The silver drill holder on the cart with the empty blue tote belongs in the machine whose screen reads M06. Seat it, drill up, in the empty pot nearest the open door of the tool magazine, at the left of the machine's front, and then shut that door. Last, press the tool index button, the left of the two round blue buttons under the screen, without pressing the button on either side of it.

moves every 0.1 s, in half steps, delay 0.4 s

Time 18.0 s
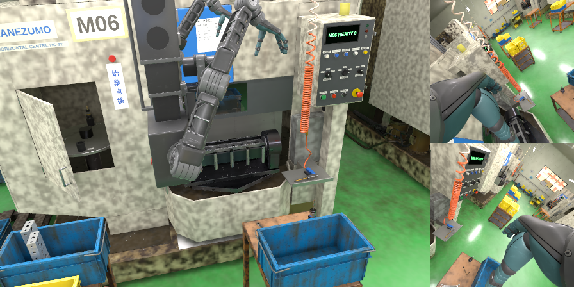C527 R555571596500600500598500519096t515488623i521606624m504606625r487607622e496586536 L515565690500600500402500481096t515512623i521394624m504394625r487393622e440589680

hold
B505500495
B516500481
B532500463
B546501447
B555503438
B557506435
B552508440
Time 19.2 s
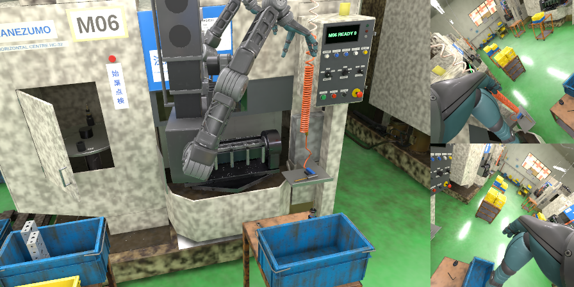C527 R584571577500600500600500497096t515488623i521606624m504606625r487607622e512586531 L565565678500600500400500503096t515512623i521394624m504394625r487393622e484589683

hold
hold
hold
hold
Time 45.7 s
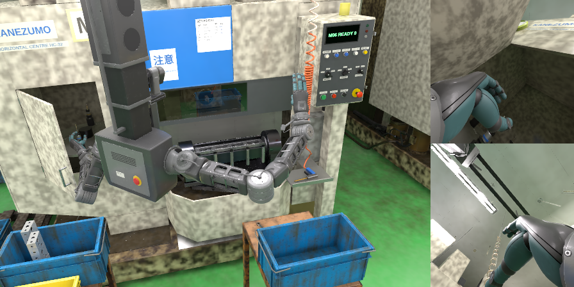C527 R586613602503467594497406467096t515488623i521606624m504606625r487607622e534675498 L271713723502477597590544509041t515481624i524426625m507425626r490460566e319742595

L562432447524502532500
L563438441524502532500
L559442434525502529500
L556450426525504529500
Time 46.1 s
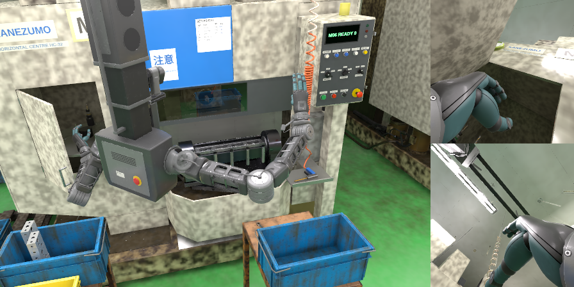C527 R586613602503467594497406467096t515488623i521606624m504606625r487607622e534675498 L285698712511464593577562515041t515481624i524426625m507425626r490460566e315737586

L552456419525502529500
L548464412526502528500e495468451
L544468407528502526500e500468450
L540470405526502525500
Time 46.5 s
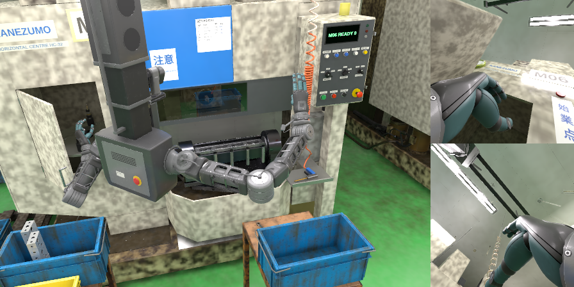C527 R586613602503467594497406467096t515488623i521606624m504606625r487607622e534675498 L299685699521452585562574526041t515481624i524426625m507425626r490460566e313733579

L536472404525502523500
L522472400518500524500
L504472397511498525500
L480472393501498526500e518414416
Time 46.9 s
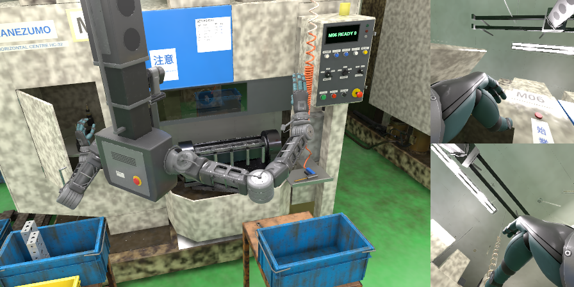C527 R586613602503467594497406467096t515488623i521606624m504606625r487607622e534675498 L309677679533443575547579539041t515481624i524426625m507425626r490460566e313726568

L461474396492496528500e531416419
L444476403485494529500e555448432
L435478411478494527500e563480454
L430480415475494526500e549490471
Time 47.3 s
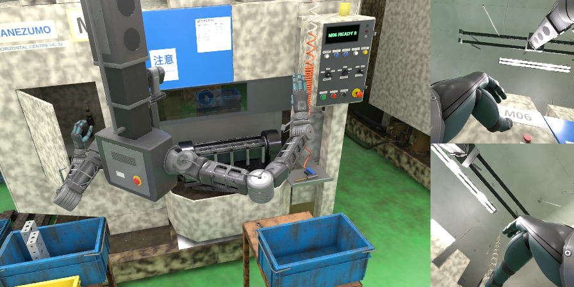C527 R586613602503467594497406467096t515488623i521606624m504606625r487607622e534675498 L313671658542442570533581548041t515481624i524426625m507425626r490460566e317718554

L426480416475494526500e531496484
L421480420474494525500e509498495
L418480428474494522500e488504508
L410482459479494515500e460516527
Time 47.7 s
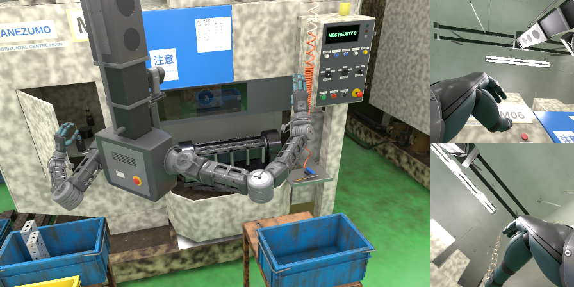C527 R586613602503467594497406467096t515488623i521606624m504606625r487607622e534675498 L302667638550462578513592537041t515481624i524426625m507425626r490460566e327705540

L403486494485494507500e438530548
L406494535493494498500e432550568
L417498563501492489500e438562584
L432502574505492485500e450562587
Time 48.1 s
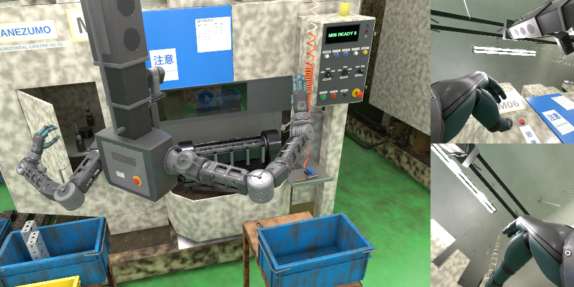C527 R586613602503467594497406467096t515488623i521606624m504606625r487607622e534675498 L285664622551486585495598519041t515481624i524426625m507425626r490460566e330705538

L447502574507494486500e462554585
L468502564505496490500e476546570
L487502553502496493500e489538554
L498502531
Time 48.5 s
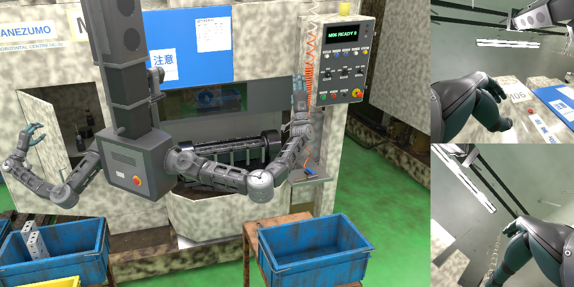C527 R586613602503467594497406467096t515488623i521606624m504606625r487607622e534675498 L266662630547488588497599515041t515481624i524426625m507425626r490460566e317713551

hold
hold
L500500500502500499500
hold
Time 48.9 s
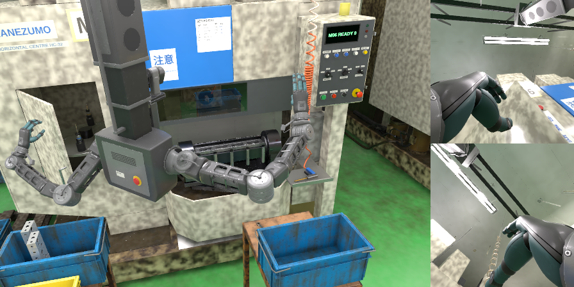C527 R586613602503467594497406467096t515488623i521606624m504606625r487607622e534675498 L260663642543483589503598517041t515481624i524426625m507425626r490460566e311723566

L503500503
L509500516
L519500534502500499500
L530500548
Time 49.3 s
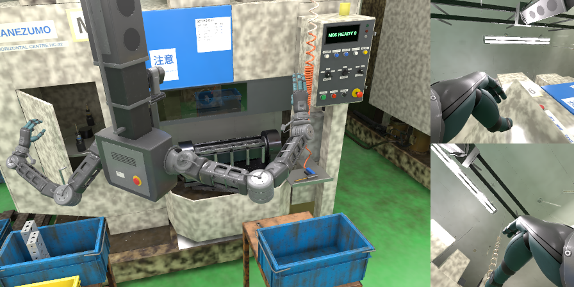C527 R586613602503467594497406467096t515488623i521606624m504606625r487607622e534675498 L260663643543482589503598518041t515481624i524426625m507425626r490460566e311724567

L540502553
L546502558500498500500
L554502567
L555502574497498500500e511522522
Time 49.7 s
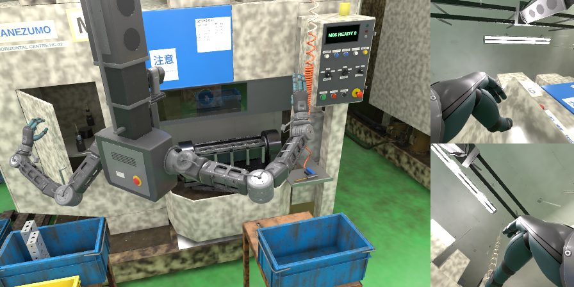C527 R586613602503467594497406467096t515488623i521606624m504606625r487607622e534675498 L262662648543482588504598519041t515481624i524426625m507425626r490460566e311725569

L553502578
L550502581496496501500
L549504585493496501500
L543504587493496501500
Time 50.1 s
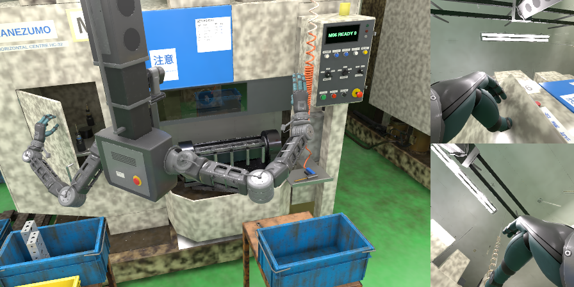C527 R586613602503467594497406467096t515488623i521606624m504606625r487607622e534675498 L272663661542482589504598519040t515481624i524426625m507425626r490460566e313729571

L538502588493492501500
L536502588493486501500
L533504588493480501500
L530504590494474500500
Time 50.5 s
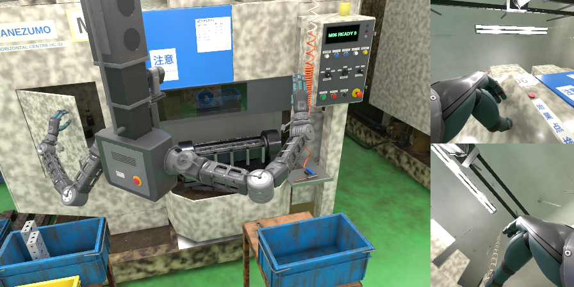C527 R586613602503467594497406467096t515488623i521606624m504606625r487607622e534675498 L283664678540486590503599514040t515481624i524426625m507425626r490460566e313732577

L525502591494470500500
L521502592493468498500
L515502592493468498500
L510502586494468500500
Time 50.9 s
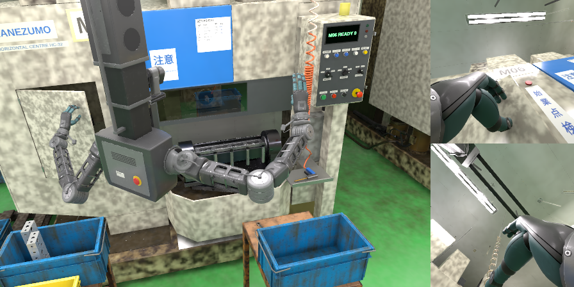C527 R586613602503467594497406467096t515488623i521606624m504606625r487607622e534675498 L290664697530490595501600510040t515481624i524426625m507425626r490460566e311733584

L506502579494470500500
L503502568494476500500
L501502560496480498500
L500502550496482498500
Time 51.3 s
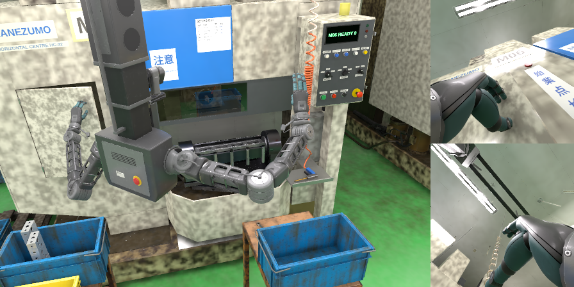C527 R586613602503467594497406467096t515488623i521606624m504606625r487607622e534675498 L293665717508494600501600506040t515481624i524426625m507425626r490460566e311737596

L498502541496484498500
L498502531497488500500
L500502521500492500500
L501500510
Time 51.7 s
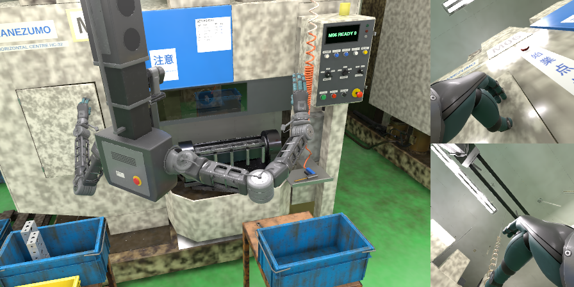C527 R586613602503467594497406467096t515488623i521606624m504606625r487607622e534675498 L293665731490498600501600503040t515481624i524426625m507425626r490460566e313739609

L501500504
Lm499500500
hold
L499500496
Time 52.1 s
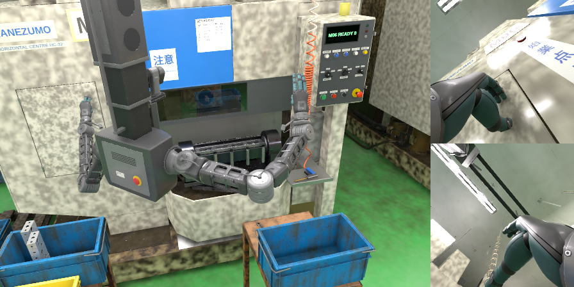C527 R586613602503467594497406467096t515488623i521606624m504606625r487607622e534675498 L292666737483499598501600501040t515481624i524426625m507425626r490460566e316740616

L498500470
L499500440
L499502412499500498500
L498500396
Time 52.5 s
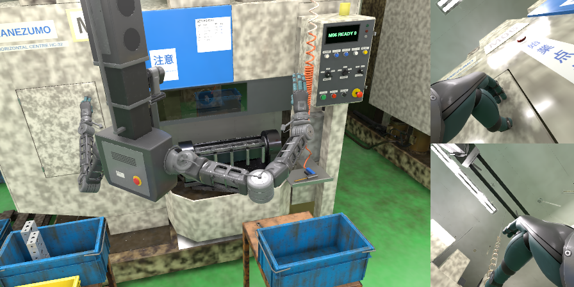C527 R586613602503467594497406467096t515488623i521606624m504606625r487607622e534675498 L293666737483499598501600501040t515481624i524426625m506426625r490460566e316740617

L500498389
L502498391
L499498401
L498498415
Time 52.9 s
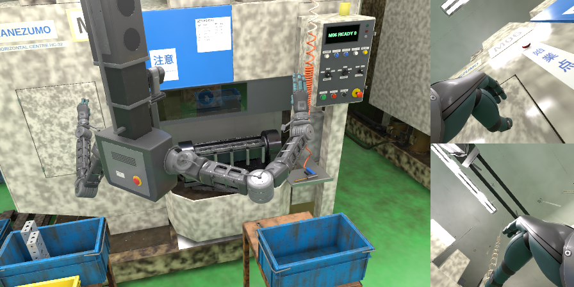C527 R586613602503467594497406467096t515488623i521606624m504606625r487607622e534675498 L292666723483500598502600501040t515481624i524426625m506426626r490460566e316741606

L498500433
L500500450
L499500474
L501500492
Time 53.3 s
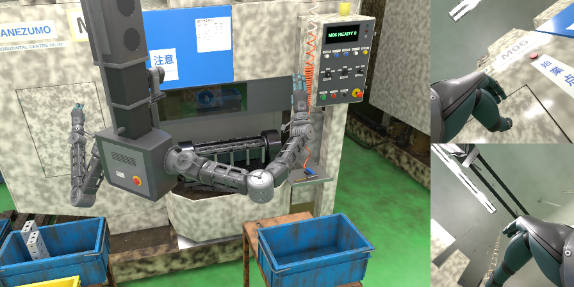C527 R586613602503467594497406467096t515488623i521606624m504606625r487607622e534675498 L292665701483500598502600501040t515481624i524426625m506426626r490460566e320739583

hold
hold
hold
B503497502
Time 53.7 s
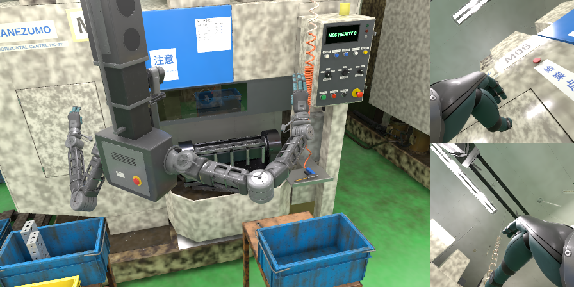C527 R586613602503467594497406467096t515488623i521606624m504606625r487607622e534675498 L292666692483500599502600501040t515481624i524426625m506426626r490460566e325738573

B508491505
B515484508
B521478512
B526472515
B531466518
